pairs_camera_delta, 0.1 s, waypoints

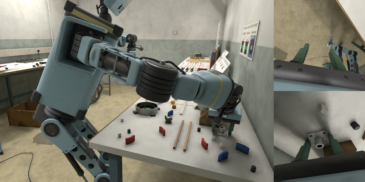R 354 164 764, 16 80 58, -90 -13 42, 51. L -42 -194 1433, -1 96 28, 20 27 -94, 58. Base. Camera 385, 0 -96 -28

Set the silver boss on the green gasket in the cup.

R: position x=+0 y=-9 z=-2 rotation rx=-1.0 ry=-0.3 rz=-0.2 grip=-22 | L: position x=+0 y=+0 z=+0 rotation rx=-0.1 ry=+0.3 rz=+0.3 | base forward=+0 left=+0 turn_left=+0.0
